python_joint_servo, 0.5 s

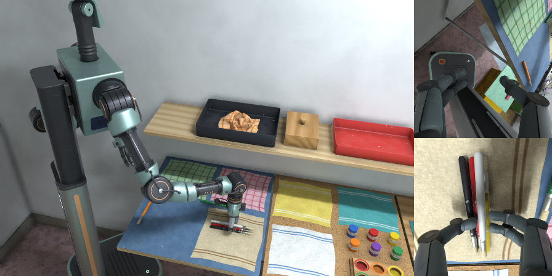R joints 5 31 76 31 -84 -54, 431 -460 794, 0 0 -100, 68 74 0, 17, tips 0 -18 129, 12 16 130, -12 16 130. L joints -48 -7 126 31 -74 80, 187 92 834, 14 -54 -83, 1 -84 55, 59, tips 0 39 146, 12 -38 146, -12 -38 146. Torso joints 810. Base. Camera -216 -1330 1975, 42 71 -56, 87 -49 2
right.servo_j([0.090, 0.549, 1.333, 0.549, -1.458, -0.950])
right.gripper.move(0.017)
right.move_thumb(0.000, -0.018, 0.129)
right.move_index(0.012, 0.016, 0.130)
right.move_middle(-0.012, 0.016, 0.130)
left.servo_j([-0.844, -0.114, 2.199, 0.533, -1.284, 1.399])
left.gripper.move(0.059)
left.move_thumb(0.000, 0.039, 0.146)
left.move_index(0.012, -0.038, 0.146)
left.move_middle(-0.012, -0.038, 0.146)
torso.move(0.810)
base.move(0.000, 0.000, 0.000)

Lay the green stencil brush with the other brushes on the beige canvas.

right.servo_j([0.078, 0.566, 1.396, 0.565, -1.502, -0.920])
right.gripper.move(0.019)
right.move_thumb(0.000, -0.019, 0.129)
right.move_index(0.012, 0.017, 0.130)
right.move_middle(-0.012, 0.017, 0.130)
base.move(0.000, 0.000, -0.001)
